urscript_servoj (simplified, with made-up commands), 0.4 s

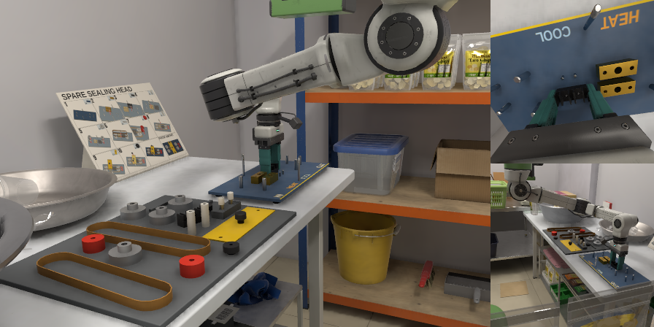R joints 2 74 85 73 -74 -90 -75, 747 -372 35, 0 0 -100, -1 100 0, 55. Torso joints 316. Base. Camera 206 779 348, 46 -86 -23, -88 -47 -4
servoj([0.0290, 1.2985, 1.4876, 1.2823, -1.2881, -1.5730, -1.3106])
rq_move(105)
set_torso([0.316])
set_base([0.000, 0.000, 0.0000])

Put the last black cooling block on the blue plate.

servoj([0.0296, 1.2984, 1.4881, 1.2817, -1.2872, -1.5728, -1.3111])
rq_move(64)
